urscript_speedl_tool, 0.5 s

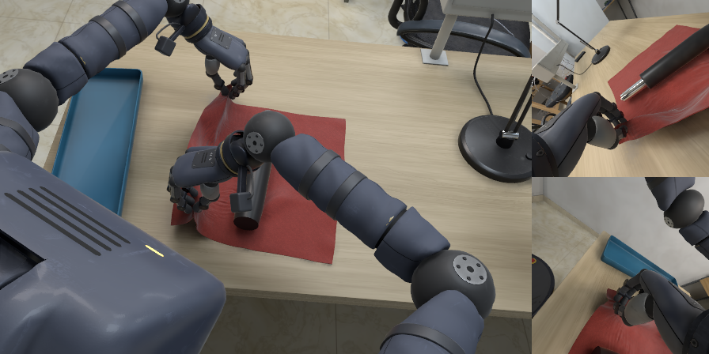R -68 763 491, -4 100 0, -99 -3 17, 0, tips 16 42 122, 21 56 124, 4 56 124, -12 54 122, -27 55 109. L -22 765 767, 3 100 -1, -99 3 16, 0, tips 16 -41 122, 21 -56 124, 4 -57 125, -12 -53 122, -27 -56 110. Camera 821, 6 81 59, 100 -7 0

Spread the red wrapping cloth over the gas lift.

speedl(in_tool([0.001, -0.117, -0.043, 0.00, 0.00, 0.00]), a=5) # right
rq_move(255) # right
set_thumb([0.000, 0.000, 0.000]) # right
set_index([0.000, -0.002, 0.000]) # right
set_middle([0.000, -0.002, 0.000]) # right
set_ring([0.000, -0.002, 0.000]) # right
set_little([0.000, -0.003, 0.000]) # right
speedl(in_tool([0.001, -0.120, -0.038, 0.00, 0.00, 0.02]), a=5) # left
rq_move(255) # left
set_thumb([0.000, 0.000, 0.000]) # left
set_index([0.000, 0.000, 0.000]) # left
set_middle([0.000, 0.000, 0.000]) # left
set_ring([0.000, 0.000, 0.000]) # left
set_little([0.000, 0.000, 0.000]) # left
